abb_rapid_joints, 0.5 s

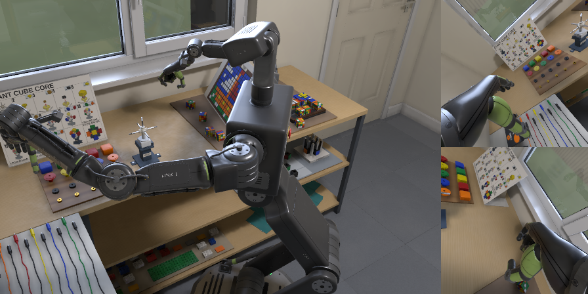R joints 94 87 -95 93 85 -53 9, 478 -513 213, 0 1 -100, 100 -3 0, 29, tips 16 16 107, 16 78 108, 7 44 74, -10 40 66, -22 39 59. L joints 86 29 -43 47 77 -88 -35, 651 253 339, 0 -1 -100, -67 74 -1, 96, tips 15 12 123, 21 -106 124, 4 -106 125, -13 -107 122, -28 -104 102. Torso joints 411. Base. Camera -82 1084 1086, 16 -80 -58, -97 -22 3
T_ROB_R: MoveAbsJ [94.4,87.0,-94.5,92.8,84.9,-52.9,9.4], vmax, fine, tool0;
T_ROB_R: g_MoveTo 29.3;
T_ROB_R: Set_thumb [15.6,16.4,106.7];
T_ROB_R: Set_index [15.9,77.7,107.6];
T_ROB_R: Set_middle [6.6,43.7,74.3];
T_ROB_R: Set_ring [-9.8,40.1,65.8];
T_ROB_R: Set_little [-21.5,39.3,59.4];
T_ROB_L: MoveAbsJ [86.4,28.6,-43.0,46.6,76.6,-88.4,-34.9], vmax, fine, tool0;
T_ROB_L: g_MoveTo 96.0;
T_ROB_L: Set_thumb [15.1,12.0,123.1];
T_ROB_L: Set_index [21.1,-105.7,124.2];
T_ROB_L: Set_middle [4.0,-106.2,125.3];
T_ROB_L: Set_ring [-12.5,-106.9,121.5];
T_ROB_L: Set_little [-28.1,-104.4,102.2];
Set_torso [410.5];
Set_base [0.0,0.0,0.0];

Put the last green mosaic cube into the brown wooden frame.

T_ROB_R: MoveAbsJ [82.7,84.9,-98.7,72.8,86.9,-37.5,11.9], vmax, fine, tool0;
T_ROB_R: g_MoveTo 29.2;
T_ROB_R: Set_thumb [15.7,16.4,106.5];
T_ROB_R: Set_index [15.7,78.0,107.6];
T_ROB_R: Set_middle [6.6,43.7,74.4];
T_ROB_R: Set_ring [-9.9,40.0,65.8];
T_ROB_R: Set_little [-21.3,39.3,59.2];
Set_base [-0.1,-0.1,0.0];
